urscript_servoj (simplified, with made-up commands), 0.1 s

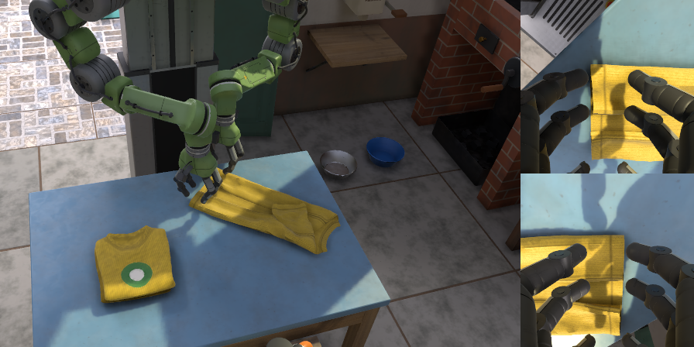R joints -39 -53 72 80 139 123 -48, 275 -27 54, -3 2 -100, -71 -70 1, 33, tips 18 -25 147, 18 24 146, -18 25 146, -18 -25 147. L joints -52 -51 34 121 45 -128 -38, 186 64 53, 3 -3 -100, 71 71 0, 34, tips 19 25 146, 18 -25 147, -18 -25 147, -18 25 147. Torso joints 736. Base. Camera 1256 -332 1096, -65 32 -68, 37 93 8
right: servoj([-0.6827, -0.9293, 1.2558, 1.3976, 2.4311, 2.1508, -0.8339])
right: rq_move(188)
right: set_thumb([0.018, -0.025, 0.147])
right: set_index([0.018, 0.024, 0.146])
right: set_middle([-0.018, 0.025, 0.146])
right: set_ring([-0.018, -0.025, 0.147])
left: servoj([-0.9088, -0.8871, 0.5966, 2.1069, 0.7869, -2.2265, -0.6577])
left: rq_move(187)
left: set_thumb([0.019, 0.025, 0.146])
left: set_index([0.018, -0.025, 0.147])
left: set_middle([-0.018, -0.025, 0.147])
left: set_ring([-0.018, 0.025, 0.147])
set_torso([0.736])
set_base([0.000, 0.000, 0.0000])

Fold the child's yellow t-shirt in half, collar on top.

right: servoj([-0.6872, -0.9285, 1.2650, 1.3581, 2.4584, 2.1040, -0.8031])
right: rq_move(187)
right: set_index([0.018, 0.025, 0.146])
left: servoj([-0.8967, -0.8729, 0.5719, 2.0975, 0.7667, -2.1922, -0.6911])
left: rq_move(186)
left: set_thumb([0.019, 0.025, 0.147])
set_torso([0.733])
